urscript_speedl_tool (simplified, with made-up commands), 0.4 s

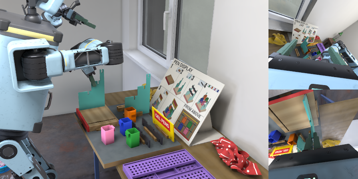R -219 604 1553, 31 94 14, -41 0 91, 5. L -246 299 1695, 87 31 -37, -23 -40 -89, 110. Base. Camera 804, 0 38 93, 100 -1 0

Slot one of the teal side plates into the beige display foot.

right: speedl(in_tool([0.009, 0.000, 0.024, 0.00, 0.00, 0.00]), a=5)
right: rq_move(255)
left: speedl(in_tool([0.000, 0.000, 0.000, 0.00, 0.00, 0.00]), a=5)
left: rq_move(0)
set_base([0.000, 0.000, 0.000])
